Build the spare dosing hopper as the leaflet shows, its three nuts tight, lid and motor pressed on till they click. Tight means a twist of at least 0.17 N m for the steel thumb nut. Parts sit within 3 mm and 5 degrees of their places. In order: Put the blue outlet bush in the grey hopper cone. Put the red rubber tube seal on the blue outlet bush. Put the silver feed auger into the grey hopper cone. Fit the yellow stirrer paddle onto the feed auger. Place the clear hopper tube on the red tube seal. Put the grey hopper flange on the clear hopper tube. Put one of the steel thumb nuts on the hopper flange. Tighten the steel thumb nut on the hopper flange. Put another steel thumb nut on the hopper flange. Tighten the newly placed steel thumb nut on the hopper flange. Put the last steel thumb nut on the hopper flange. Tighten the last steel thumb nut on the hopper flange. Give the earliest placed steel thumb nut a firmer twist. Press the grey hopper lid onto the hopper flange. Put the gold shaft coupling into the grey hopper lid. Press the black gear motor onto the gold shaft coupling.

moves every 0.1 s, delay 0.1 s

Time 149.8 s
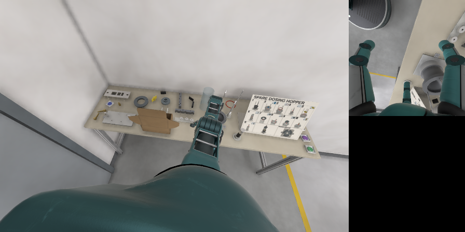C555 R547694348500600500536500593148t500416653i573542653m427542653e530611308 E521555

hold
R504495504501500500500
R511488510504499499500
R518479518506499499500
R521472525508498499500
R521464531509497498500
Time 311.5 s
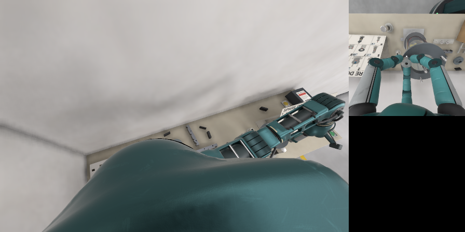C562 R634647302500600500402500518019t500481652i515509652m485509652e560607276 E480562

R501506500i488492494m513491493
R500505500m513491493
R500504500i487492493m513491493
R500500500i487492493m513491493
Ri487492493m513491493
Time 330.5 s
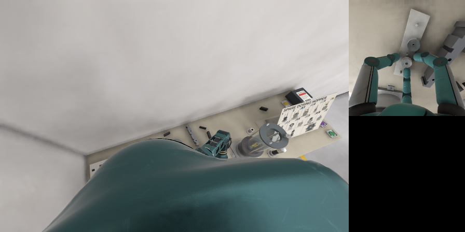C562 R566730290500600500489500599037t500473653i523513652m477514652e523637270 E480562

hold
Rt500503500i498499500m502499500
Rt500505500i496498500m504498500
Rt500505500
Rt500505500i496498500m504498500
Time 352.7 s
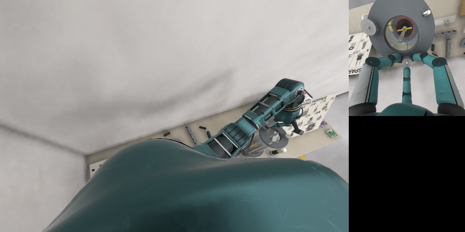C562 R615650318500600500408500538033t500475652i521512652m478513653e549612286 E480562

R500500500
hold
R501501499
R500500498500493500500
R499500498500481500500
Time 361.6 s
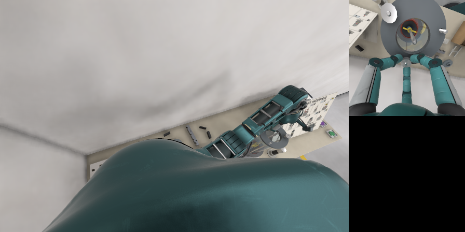C562 R615650317500600500400500493023t500479652i515509652m481511653e547617281 E480562

Rt500506498i494496497m508495497
Rt500514494i485491490m518490491
Rt500516492i481489487m521488488
Rt500518491i479488485m523487486
Rt500521489i476486483m527484483
Rt500520489
Ri477486483
Rt500523487i474484480m530482479
Rt500526485i471483476m533481475
Rt500528482i468481472m536479471
hold
R500499501500507499500
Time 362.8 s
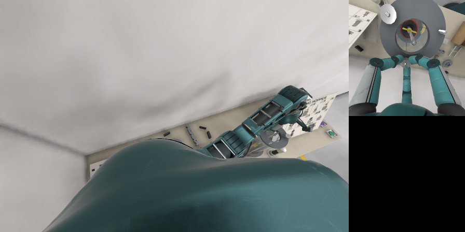C562 R615650317500600500400500493017t500482651i511507651m483510652e547618281 E480562

R500499501500521500500t500527483
R500499501500532500500
R500499501500536500500
R501499501500528499500
R501499501500515499500
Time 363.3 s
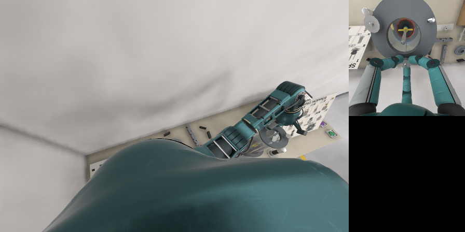C562 R615650316500600500405500531017t500483651i511506651m483510652e549614284 E480562

hold
hold
R502499501500523500500
R502499501500542500500
R502499501499533500500
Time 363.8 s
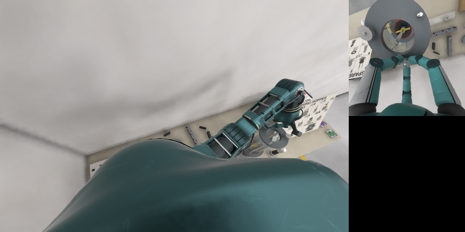C562 R615650317500600501415500552017t500483651i511506651m483510652e550611287 E480562

R503499500499514500500
hold
hold
R501500500500500500500
hold
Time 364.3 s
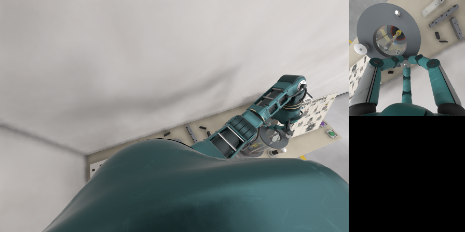C562 R615650317500600500433500574017t500483651i511506651m483510652e553605290 E480562

Ri469482474m536478471
Rm536478471
R500500500500500500500m536478471
Rm536478471
Rm536478470
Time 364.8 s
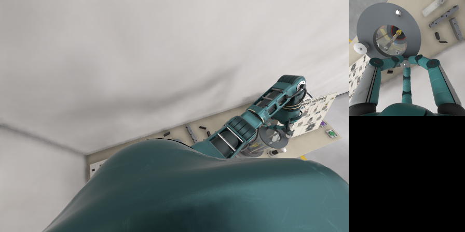C562 R615650317500600501431499573017t500483651i511506651m483510652e552606289 E480562

Rm536478470
R500500500500500500500m536478470
Rm536477470
Rm536477470
Rm536477470
Rm536477470
Rt500516492i482489488m522486486
Rt500502499i498499499m503498499
Rt500499500i501500500m499500500
Rt500499500i501501500m499500500
Rt500499500m499500500
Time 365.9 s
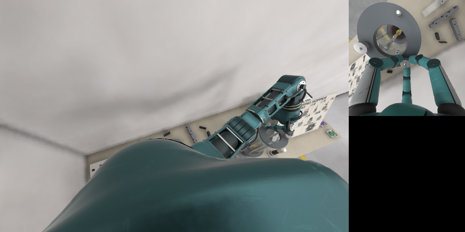C562 R615650317500600501431499572021t500481651i513507651m481511652e552606289 E480562

Rt500498500i501501500m499501500
Rt500497499i503501499m497501499
hold
Rt500499500i504502500m499501500
Rt500499501i506503501
Rt500498502
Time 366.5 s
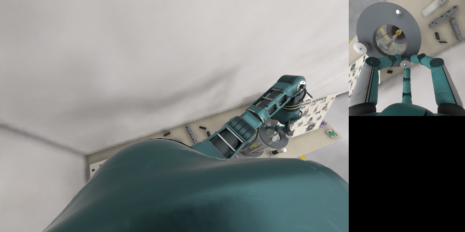C562 R614650317500600501431499572028t500477651i517510651m478513652e552606289 E480562

Rt500498501i504502501
hold
hold
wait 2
R500500500500503499500
R500501500500504499500
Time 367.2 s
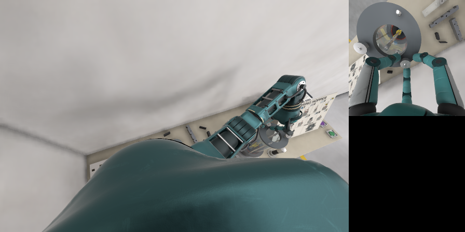C562 R614650317500600501431499572033t500475652i521512652m478513652e552606289 E480562

hold
hold
R503498501
R506497501500497500500
R505498501500483500500
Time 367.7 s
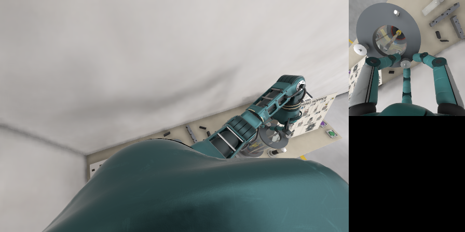C562 R615650317500600500434500575033t500475652i521512652m478513652e552605290 E480562

R502500501500468500500
R500500500500460500500
R499499499500458500500
R499500499500458499500
R500500499500461499500
